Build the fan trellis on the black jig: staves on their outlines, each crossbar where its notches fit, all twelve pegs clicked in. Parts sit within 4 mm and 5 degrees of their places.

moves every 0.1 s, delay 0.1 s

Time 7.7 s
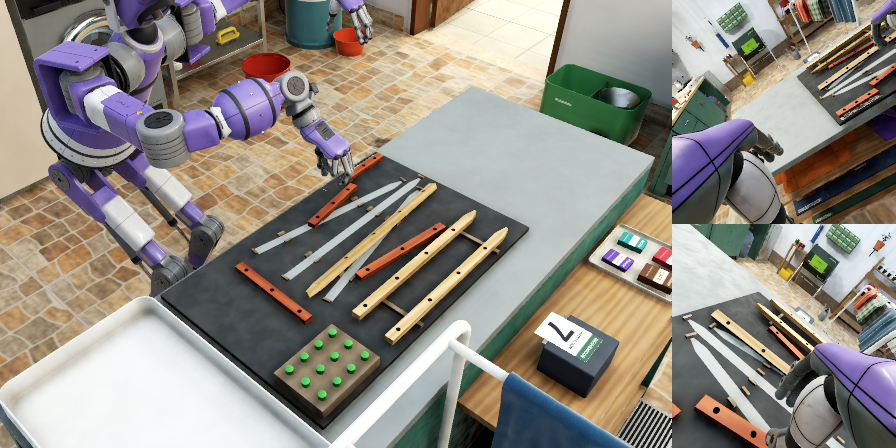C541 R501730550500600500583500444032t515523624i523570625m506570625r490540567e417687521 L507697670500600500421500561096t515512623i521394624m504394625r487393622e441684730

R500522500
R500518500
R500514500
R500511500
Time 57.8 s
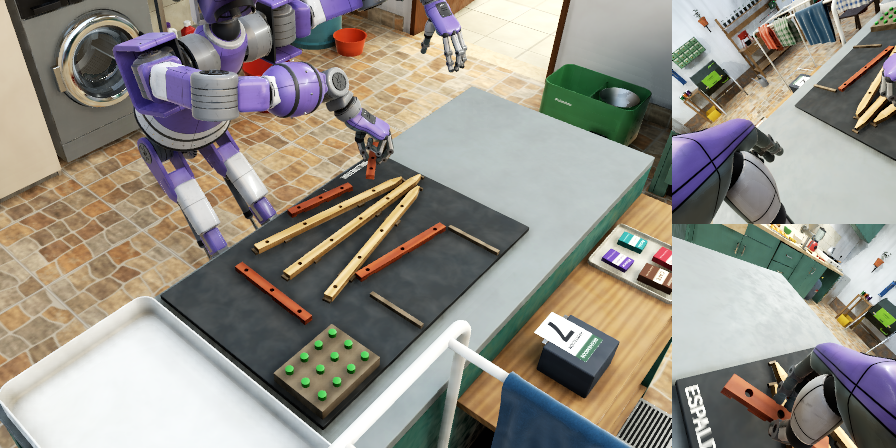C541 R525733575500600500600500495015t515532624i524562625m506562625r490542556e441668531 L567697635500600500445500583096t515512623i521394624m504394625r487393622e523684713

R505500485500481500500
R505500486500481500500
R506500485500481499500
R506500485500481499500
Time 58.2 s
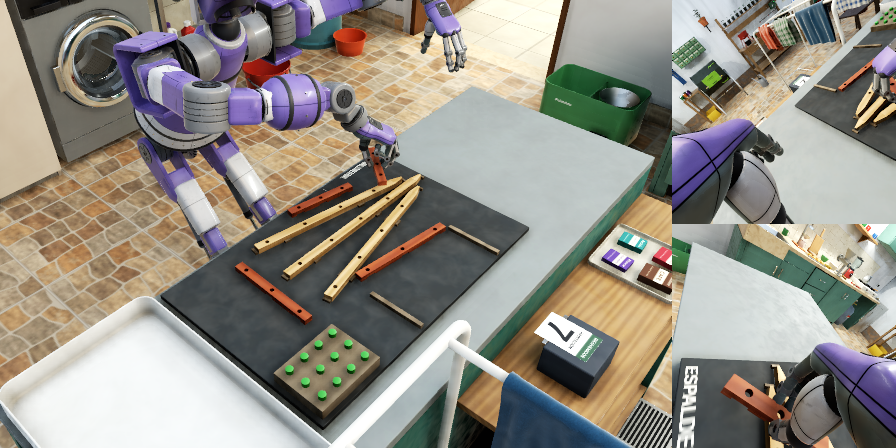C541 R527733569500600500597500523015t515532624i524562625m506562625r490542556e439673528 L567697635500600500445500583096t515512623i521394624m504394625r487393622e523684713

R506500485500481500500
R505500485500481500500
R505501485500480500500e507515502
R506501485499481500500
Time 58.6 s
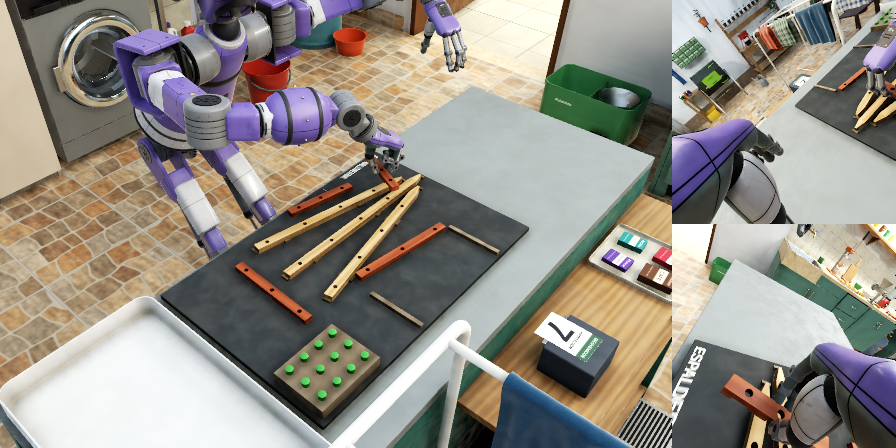C541 R530733563500600500589500546015t515532624i524562625m506562625r490542556e439679527 L567697635500600500445500583096t515512623i521394624m504394625r487393622e523684713

R506502486499481500500
R505504488499483500500
R504506490500486500500
R503507492500490500500
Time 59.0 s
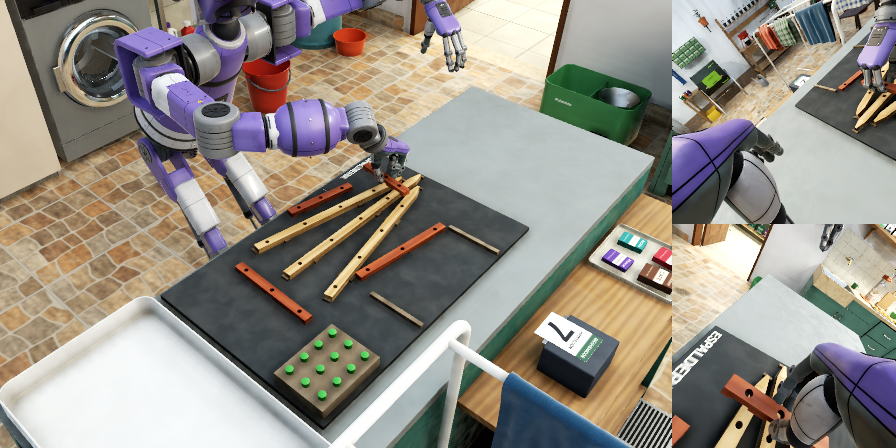C541 R532734557500600500572500569015t515532624i524562625m506562625r490542556e445686531 L567697635500600500445500583096t515512623i521394624m504394625r487393622e523684713

R502511494
R502514495
R501513497
R501510499
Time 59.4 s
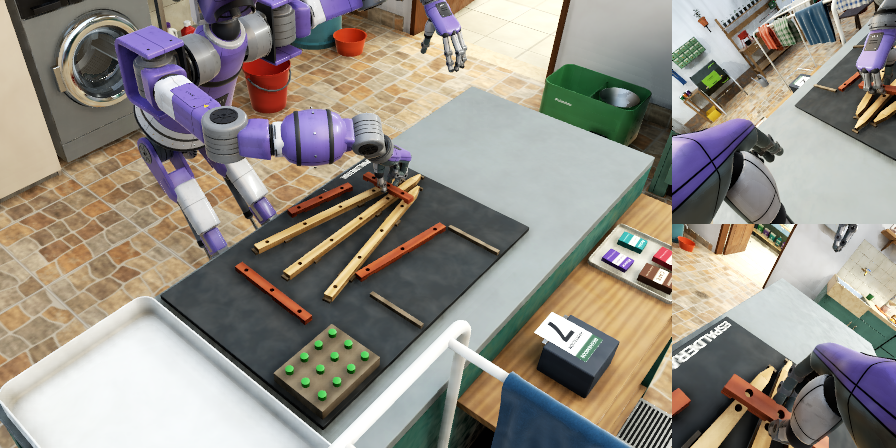C541 R533739555500600500567500574015t515532624i524562625m506562625r490542556e446690532 L567697635500600500445500583096t515512623i521394624m504394625r487393622e523684713

R500506500
R500502500
hold
hold
hold
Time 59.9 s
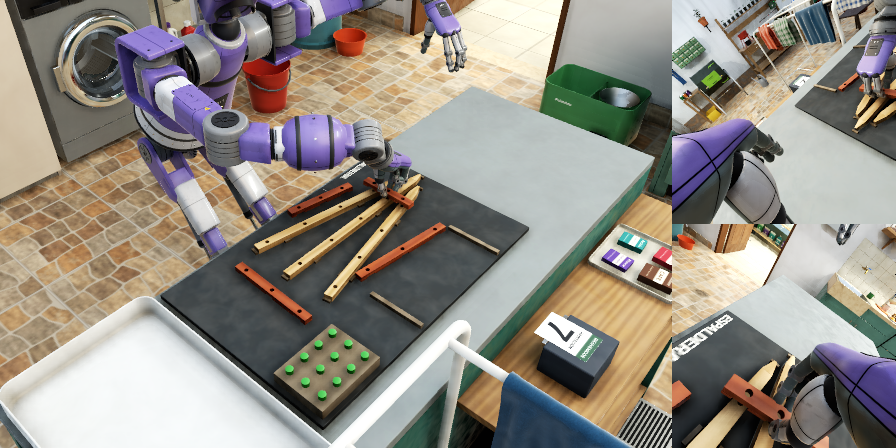C541 R533741554500600500567500574015t515532624i524562625m506562625r490542556e446691532 L567697635500600500445500583096t515512623i521394624m504394625r487393622e523684713

R499503500500499498500
R499506499501498497500
R499507499
R500505500
R500503500
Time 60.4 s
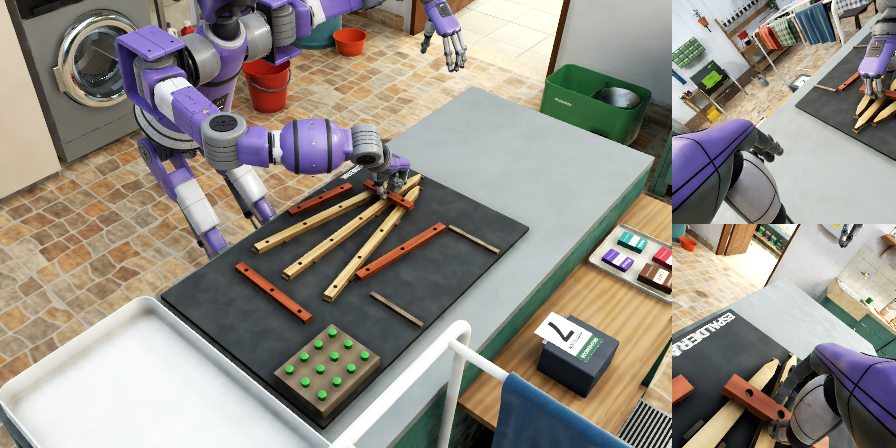C541 R533743554503600501566498575015t515532624i524562625m506562625r490542556e445693531 L567697635500600500445500583096t515512623i521394624m504394625r487393622e523684713

R501502499
hold
R500501500
hold
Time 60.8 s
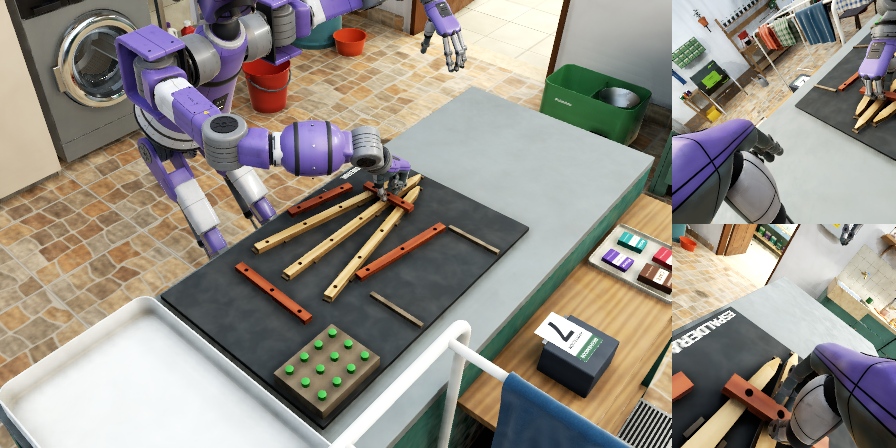C541 R533744554502600501566498575015t515532624i524562625m506562625r490542556e445693532 L567697635500600500445500583096t515512623i521394624m504394625r487393622e523684713

hold
R500502500
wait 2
R500501500t501510497i500495498m500495498
Rt500499500i500499500m500499500
R500500500i500501500m500501500
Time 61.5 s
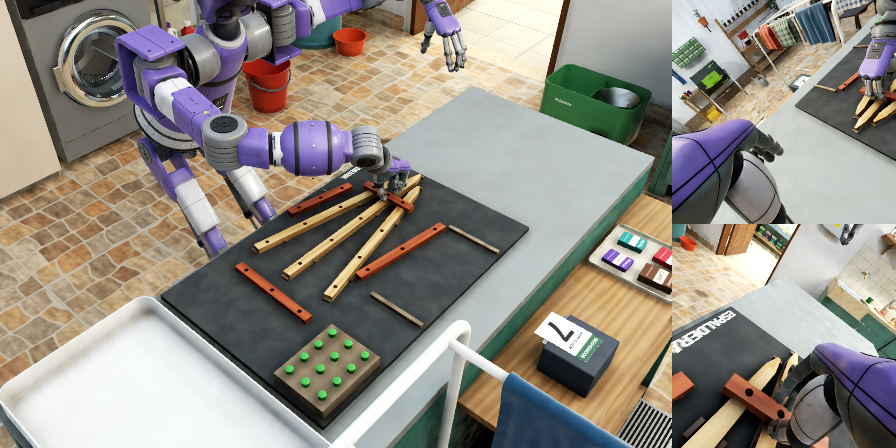C541 R533744554502600501566498575015t515532624i524562625m507562625r490542556e445693532 L567697635500600500445500583096t515512623i521394624m504394625r487393622e523684713

R499499500t500498500i499502500m500501500
Rt500498500i500502500m500502500
R500497500t500498500i500503500m500503500
R501491500t500494500i500506500m500507500r500499504
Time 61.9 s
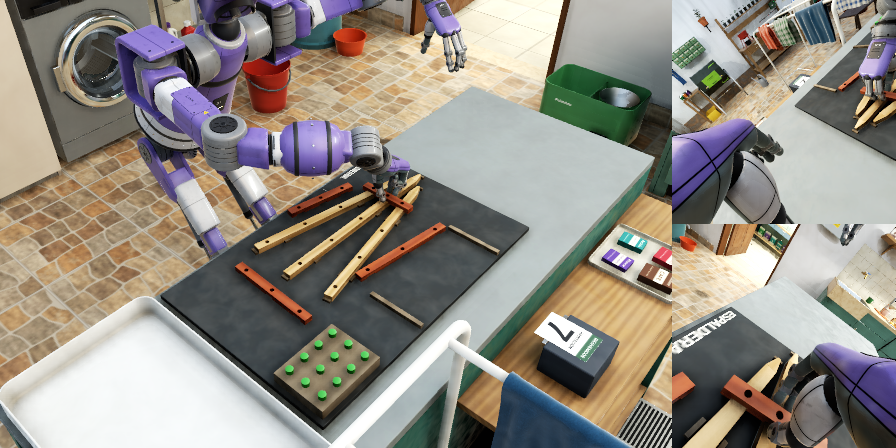C541 R533743554502600501566498575021t515529624i524565625m507565626r490542556e445693531 L567697635500600500445500583096t515512623i521394624m504394625r487393622e523684713

R500485500500499500500r500498506e501490500
R499485501500494500500r500498506e503490502
R497487501500489500500r500499506
R494487501500486500500
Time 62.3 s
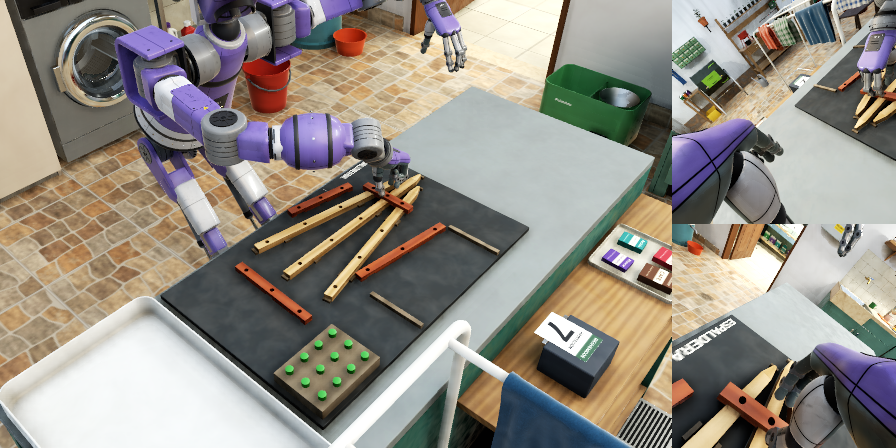C541 R533738554502600501560498580032t515524624i524570625m507571626r490540563e446690532 L567697635500600500445500583096t515512623i521394624m504394625r487393622e523685712

R491486502500483500500r500500503
R486490502500481501500
R483495503500481501500
R481498503500481501500
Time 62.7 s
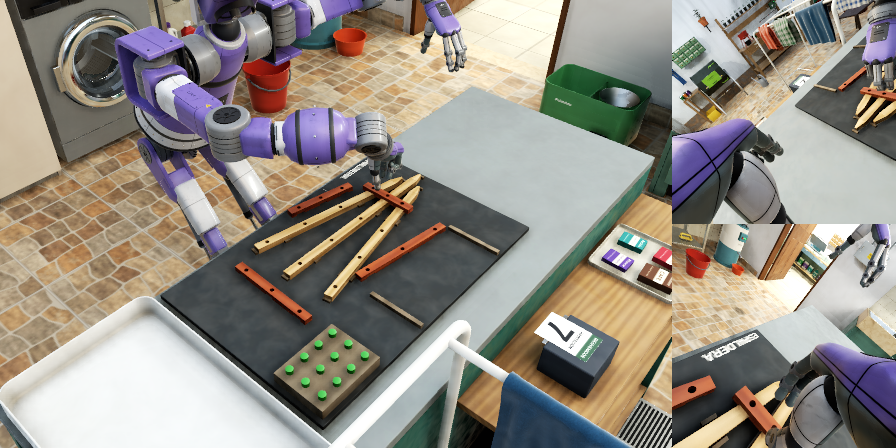C541 R527733555502600501537498593032t515523624i524570625m507571626r490540566e448689533 L567697635500600500445500583096t515512623i521394624m504394625r487393622e523684712

R481499503500482501500
R480500503500481501500e498497499
R481500503500481501500
R480500503499481500500
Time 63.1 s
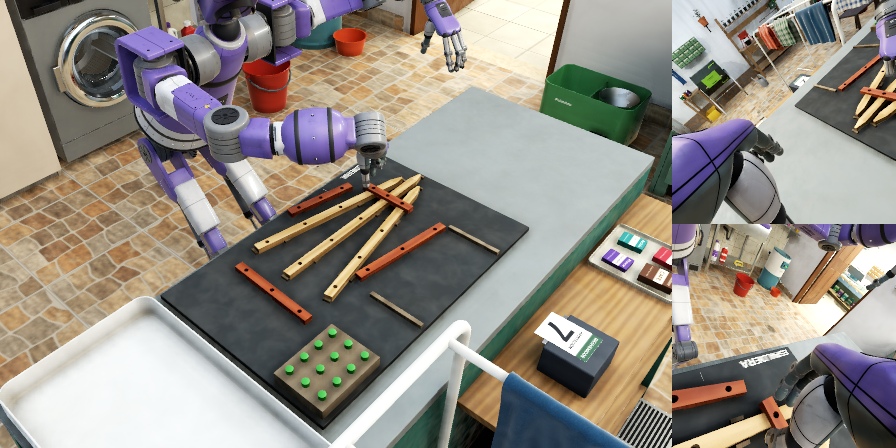C541 R519733556501600501510498600032t515523624i524570625m507571626r490540566e447689533 L567697635500600500445500583096t515512623i521394624m504394625r487393622e523685712

R481500504499481500500
R480500503500481501500
R481500503500481501500
R480500503500481501500
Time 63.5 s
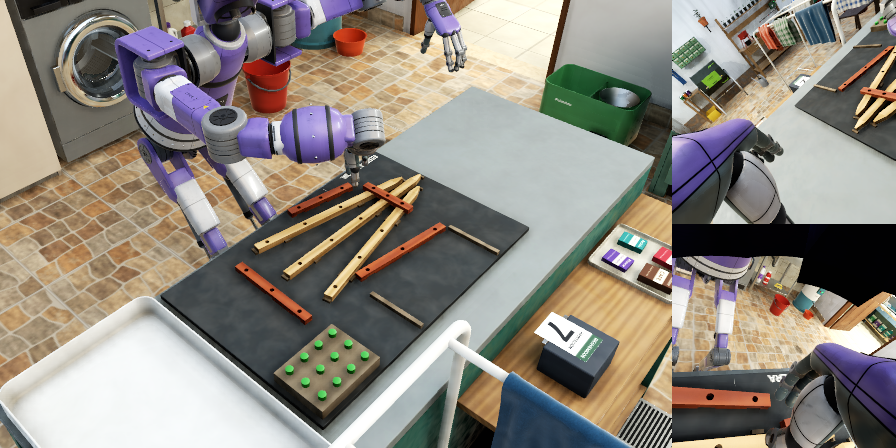C541 R510733557501600501482499598032t515523624i524570625m507571626r490540566e446689532 L567697635500600500445500583096t515512623i521394624m504394625r487393622e523685712

R481501504499481501500
R481502504499481500500e497498498
R482504503500481500500e497498498
R485507502500483501500
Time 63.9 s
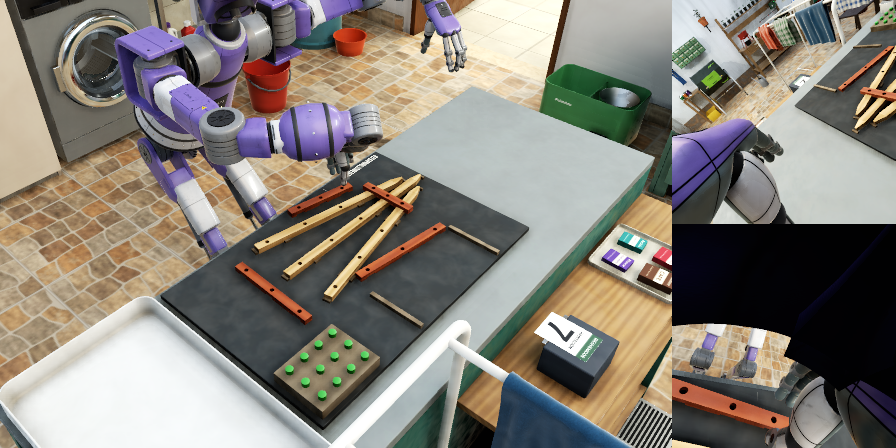C541 R502734559501600500455500589032t515523624i524570625m507571626r490540566e445689531 L567697635500600500445500583096t515512623i521394624m504394625r487393622e523684713

R488511502500485501500
R493512501500488500500
R496512500500493500500
R498511501500497500500
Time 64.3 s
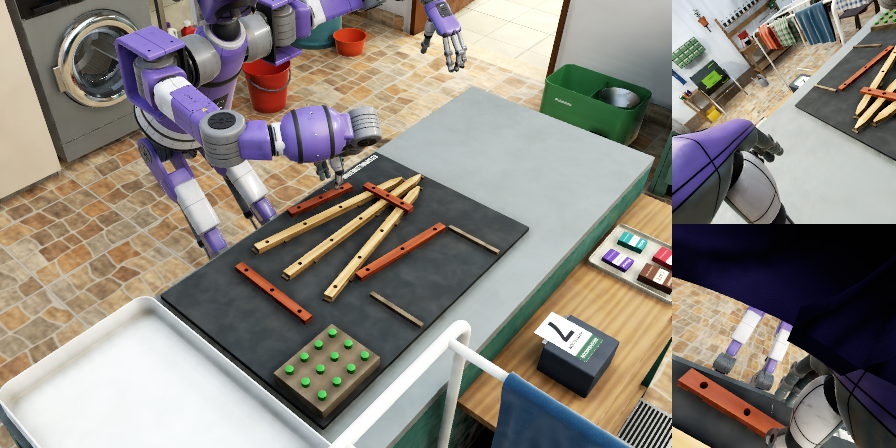C541 R499738559500600500440500580032t515523624i524570625m507571626r490540566e445691531 L567697635500600500445500583096t515512623i521394624m504394625r487393622e523684712

R499510500
R500506500
hold
hold
